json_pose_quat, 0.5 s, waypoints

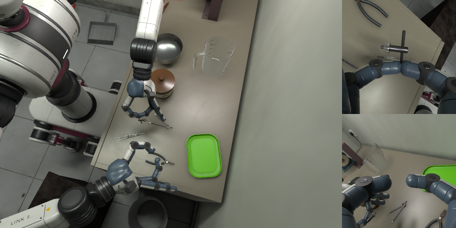R 585 -233 263, 61 77 -21, 65 -63 -43, 16, tips 0 -18 129, 23 103 129, 0 16 130, -23 103 129. L 473 -101 134, 6 -69 -72, -83 -44 35, 0, tips 0 10 129, 23 -85 143, 0 -4 130, -23 -85 143. Camera 651 -337 905, -9 34 -94, 96 26 0
{"right": {"position": [0.585, -0.233, 0.263], "rotation": [0.394, -0.759, -0.171, -0.489], "gripper": 0.016, "thumb": [0.000, -0.018, 0.129], "index": [0.023, 0.103, 0.129], "middle": [0.000, 0.016, 0.130], "ring": [-0.023, 0.103, 0.129]}, "left": {"position": [0.473, -0.101, 0.134], "rotation": [0.318, 0.824, -0.423, 0.202], "gripper": 0.000, "thumb": [0.000, 0.010, 0.129], "index": [0.023, -0.085, 0.143], "middle": [0.000, -0.004, 0.130], "ring": [-0.023, -0.085, 0.143]}}

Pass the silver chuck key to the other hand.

{"right": {"position": [0.595, -0.171, 0.236], "rotation": [0.515, -0.733, -0.235, -0.376]}, "left": {"position": [0.537, -0.089, 0.167], "rotation": [0.470, 0.767, -0.325, 0.290], "thumb": [0.000, 0.006, 0.127], "index": [0.023, -0.088, 0.140], "middle": [0.000, 0.003, 0.126], "ring": [-0.023, -0.088, 0.140]}}
